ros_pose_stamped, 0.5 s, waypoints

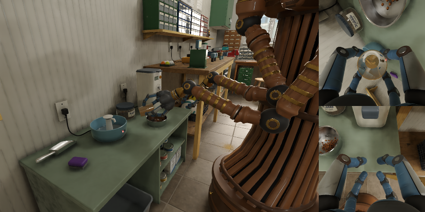R 324 -478 106, 46 -45 -77, -88 -13 -45, 48, tips 0 -34 179, 34 0 179, 0 34 179, -34 0 179. L 657 -308 155, 72 -43 -54, -55 11 -82, 65, tips 0 43 178, 41 -1 179, 1 -42 179, -43 1 179. Camera 849 606 524, -25 -90 -35, -96 27 0
right_pose: {position: {x: 0.3238, y: -0.4779, z: 0.1061}, orientation: {x: -0.672, y: 0.658, z: -0.341, w: 0.002}}
right_gripper: {position: 0.0478}
right_thumb: {thumb_x: 0.0000, thumb_y: -0.0338, thumb_z: 0.1788}
right_index: {index_x: 0.0337, index_y: 0.0000, index_z: 0.1789}
right_middle: {middle_x: 0.0000, middle_y: 0.0336, middle_z: 0.1787}
right_ring: {ring_x: -0.0337, ring_y: 0.0000, ring_z: 0.1789}
left_pose: {position: {x: 0.6572, y: -0.3078, z: 0.1553}, orientation: {x: -0.504, y: 0.720, z: -0.436, w: 0.196}}
left_gripper: {position: 0.0654}
left_thumb: {thumb_x: 0.0000, thumb_y: 0.0427, thumb_z: 0.1785}
left_index: {index_x: 0.0415, index_y: -0.0006, index_z: 0.1785}
left_middle: {middle_x: 0.0012, middle_y: -0.0423, middle_z: 0.1789}
left_ring: {ring_x: -0.0432, ring_y: 0.0015, ring_z: 0.1789}

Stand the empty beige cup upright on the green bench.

right_pose: {position: {x: 0.3238, y: -0.4780, z: 0.1060}, orientation: {x: -0.672, y: 0.658, z: -0.341, w: 0.002}}
right_gripper: {position: 0.0481}
right_thumb: {thumb_x: 0.0000, thumb_y: -0.0342, thumb_z: 0.1787}
right_index: {index_x: 0.0341, index_y: 0.0000, index_z: 0.1790}
right_middle: {middle_x: 0.0000, middle_y: 0.0341, middle_z: 0.1790}
right_ring: {ring_x: -0.0341, ring_y: 0.0000, ring_z: 0.1790}
left_pose: {position: {x: 0.7096, y: -0.2004, z: 0.1481}, orientation: {x: -0.725, y: 0.570, z: -0.378, w: 0.080}}
left_gripper: {position: 0.0503}
left_thumb: {thumb_x: 0.0000, thumb_y: 0.0377, thumb_z: 0.1765}
left_index: {index_x: 0.0327, index_y: 0.0005, index_z: 0.1756}
left_middle: {middle_x: -0.0004, middle_y: -0.0342, middle_z: 0.1765}
left_ring: {ring_x: -0.0335, ring_y: -0.0002, ring_z: 0.1759}
